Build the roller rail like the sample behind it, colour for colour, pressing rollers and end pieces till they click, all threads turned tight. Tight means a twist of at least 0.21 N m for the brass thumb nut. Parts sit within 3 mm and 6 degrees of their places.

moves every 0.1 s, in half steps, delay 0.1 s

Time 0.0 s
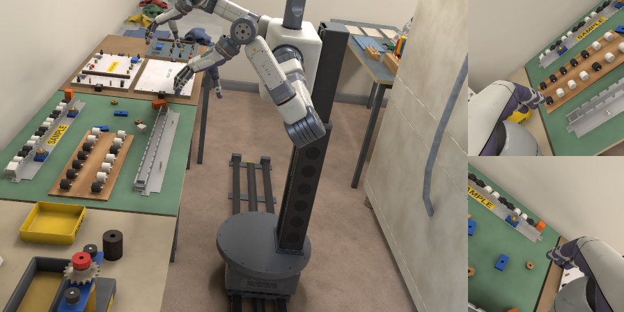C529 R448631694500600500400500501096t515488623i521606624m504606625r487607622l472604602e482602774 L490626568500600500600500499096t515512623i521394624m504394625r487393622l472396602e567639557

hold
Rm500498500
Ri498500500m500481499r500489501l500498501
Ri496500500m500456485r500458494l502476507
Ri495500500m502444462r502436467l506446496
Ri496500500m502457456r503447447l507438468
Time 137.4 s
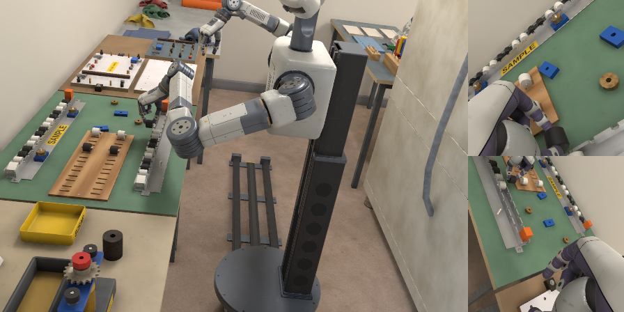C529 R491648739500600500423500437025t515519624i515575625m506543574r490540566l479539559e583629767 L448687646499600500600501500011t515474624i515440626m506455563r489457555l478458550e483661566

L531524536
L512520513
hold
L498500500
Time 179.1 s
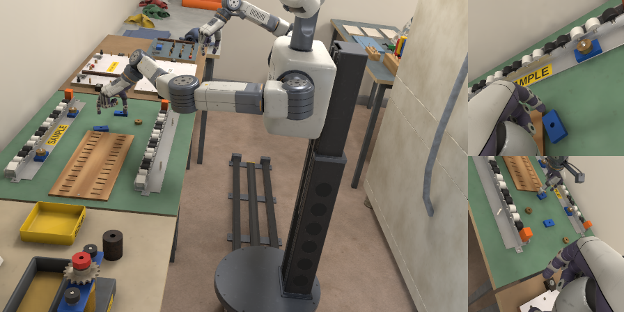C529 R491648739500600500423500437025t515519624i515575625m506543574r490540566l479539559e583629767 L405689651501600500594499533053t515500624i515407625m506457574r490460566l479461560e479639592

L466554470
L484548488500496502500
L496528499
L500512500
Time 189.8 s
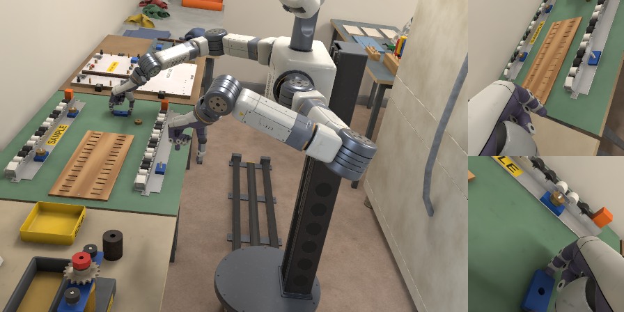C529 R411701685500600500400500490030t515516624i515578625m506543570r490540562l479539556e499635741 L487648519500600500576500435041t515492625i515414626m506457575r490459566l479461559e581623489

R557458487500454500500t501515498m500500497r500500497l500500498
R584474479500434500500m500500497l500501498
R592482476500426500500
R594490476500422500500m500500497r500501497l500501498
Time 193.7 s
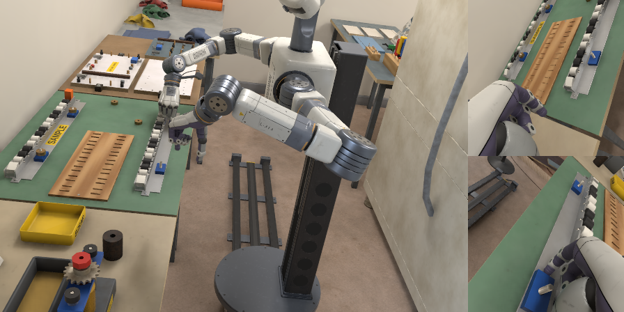C529 R464701671501600500501500400039t514511624i515583626m506545564r490543556l478542551e514637754 L488648519500600500576500435041t515492625i515414626m506457575r490459566l479461559e581623489

Rm500498507r500498507l501498505
Rm500500506r500499504l500499503
R500498500m500500505l500500502
R500492500r500500502l501499503
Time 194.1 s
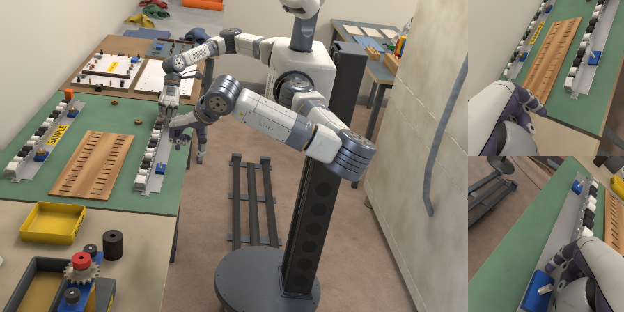C529 R464701671501600500501500400042t515508624i515586626m506543572r490541562l478540556e514637754 L488648519500600500576500435041t515492625i515414626m506457575r490459566l479461559e581623489

R496472499r500500502l501499503
R488454498t500501500r500500502
R459448497500502500500r500500502l500500502e478478487
R427456495500506500500e460478473
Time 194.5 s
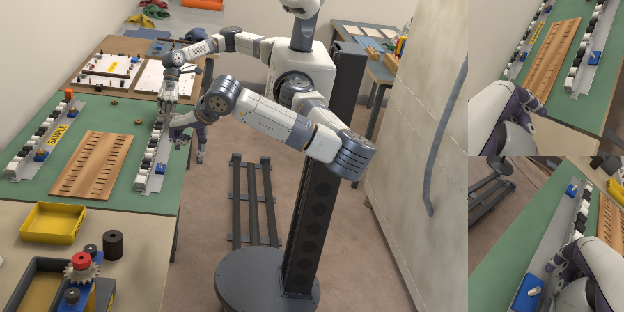C529 R460693671501600500500500400042t515508624i515586626m506543574r490541565l479539559e512635753 L488648519500600500576500435041t515492625i515414626m506457575r490459566l479461559e581623489

R402474492500508500500r500499501
R392492492500510500500
R394510492502510502500
R406524494502508502500
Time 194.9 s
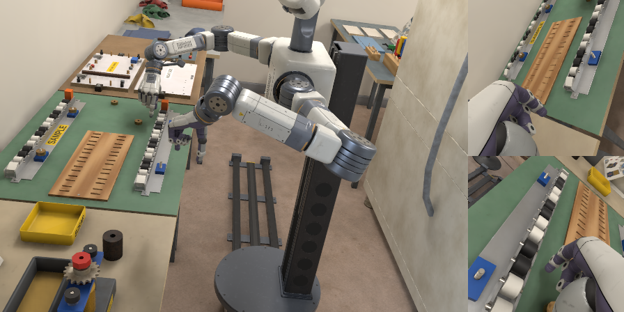C529 R439690669501600500494500400041t515508624i515586626m506543574r490540566l479539560e501635744 L487648519500600500576500435041t515492625i515414626m506457575r490459566l479461559e581623489

R439538496500506502500
R471544498
R494532501
hold
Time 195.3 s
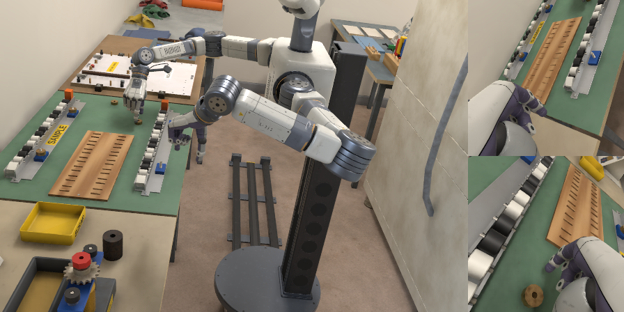C529 R431698669500600500491500400041t515508624i515586626m506543574r490540566l479539560e497639738 L487648519500600500576500435041t515492625i515414626m506457575r490459566l479461559e581623489

hold
hold
R500512498t500505500i500497500e498498496
R500522500
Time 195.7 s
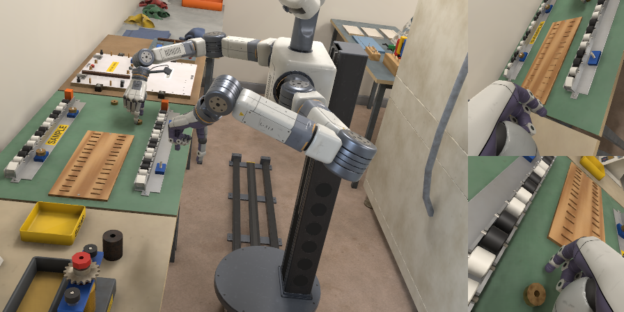C529 R431698669500600500491500400040t515509624i515585626m506543574r490540566l479539560e497639738 L488648519500600500576500435041t515492625i515414626m506457575r490459566l479461559e581623489

R500520500
R500512500t500504500i500497500
Ri500496500
Rt500503500
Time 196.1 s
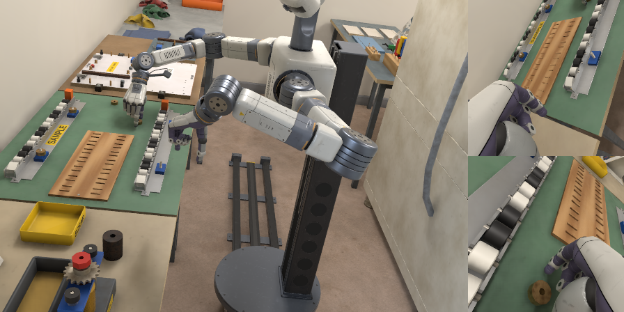C529 R431701669500600500491500400033t515515624i515581626m506543574r490540566l479539560e497640737 L488648519500600500576500435041t515492625i515414626m506457575r490459566l479461559e581622489

Rt500503500i500495500
Rt500504500i500495500
Ri500494500
Rt500504500i500493499
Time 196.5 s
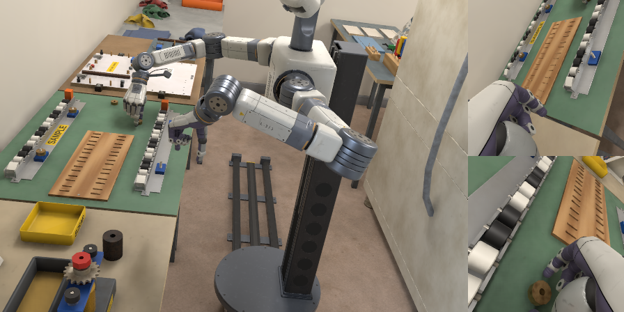C529 R431701669500600500491500400026t515518624i515575626m506543574r490540566l479539560e497640737 L488648519500600500576500435041t515492625i515414626m506457575r490459566l479461559e581622489

Rt500504500i500493499
Rt500504500i500494500
Rt500504500i500496500
Rt500504500i500496500
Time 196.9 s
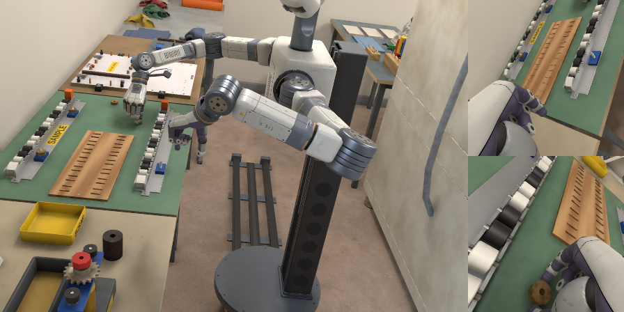C529 R431701669500600500491500400018t515522624i515568626m506543574r490540566l479539560e497640737 L488648519500600500576500435041t515492625i515414626m506457575r490459566l479461559e581622489

Rt500504500i500495500
Rt500504500i500495500
R500498500t500505500i500499500
Rt500504499i500496499
Rt501509498i502490497m500500498r500501498l500500498
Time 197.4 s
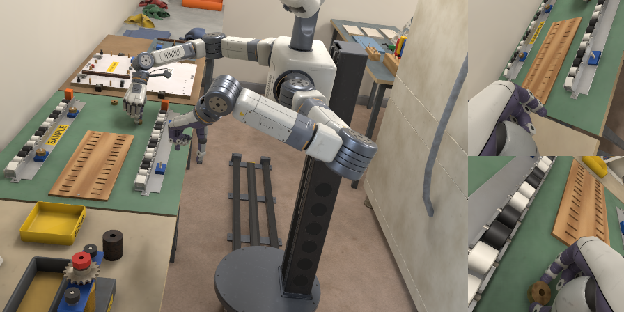C529 R431701669500600500491500400014t515526625i515566626m506543574r490540566l479539560e497640737 L488648519500600500576500435041t515492625i515414626m506457575r490459566l479461559e581622489

Rt501513496i502484495m500500497r500500497l501500497
Rm500500497
R500498500t501515496m500500497r500500497l501501497
R501482496m500500497r500500497
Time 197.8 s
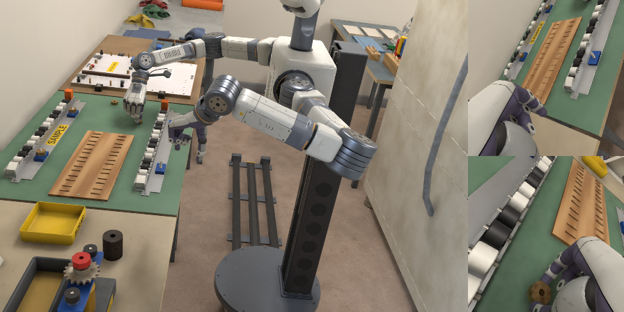C529 R431701669500600500491500400012t515526624i515564625m507543571r490540563l479539557e497640737 L488648519500600500576500435041t515492625i515414626m506457575r490459566l479461559e581622489

R503458492m500500497l501500498
R515450462m500500497r500500497l500500498
R529458428e484476486
R539476400m500500497r500501497l500500498e479480477
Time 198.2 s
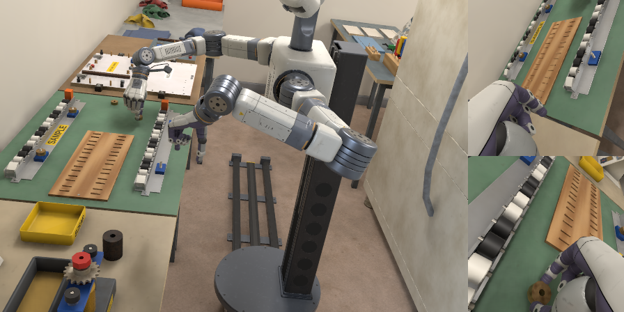C529 R433694664500600500491500400012t515527624i515564625m507544568r490540560l479540554e495636737 L488648519500600500576500435041t515492625i515414626m506457575r490459566l479461559e581622489

R542488392e474484467
R544494389m500500497l500501498
R542494392
R544496391m500501498r499501499
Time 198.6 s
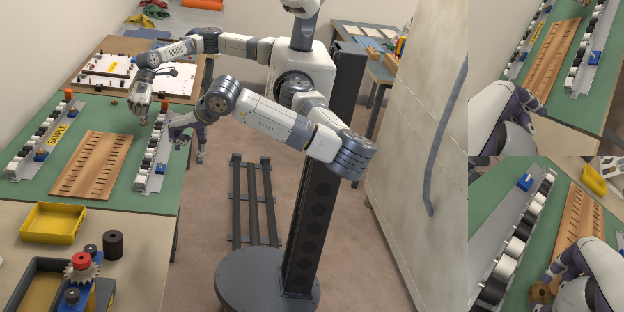C529 R441691642500600500491500400012t515527624i515564625m507544565r490541557l479540552e489634729 L487648519500600500576500435041t515492625i515414626m506457575r490459566l479461559e581623489

R544496389e466488438
R544494391500502500500l500501499e467482436
R544494389m500501499r500501499e469482429
R544494391
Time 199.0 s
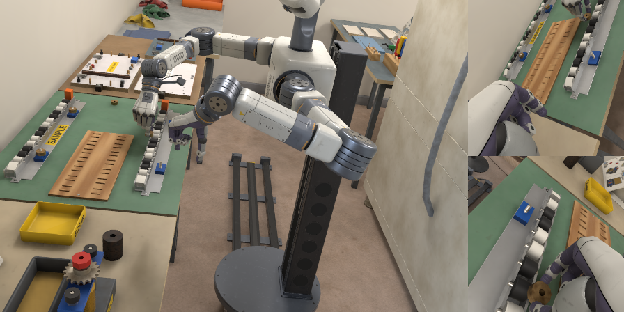C529 R450690619500600500491500400013t515527624i515564625m507545563r490542557l478541551e482631715 L487648519500600500576500435041t515492625i515414626m506457575r490459566l479461559e581623489

R544494391
R544496391
R543496394e482490410
R535502413e488490421
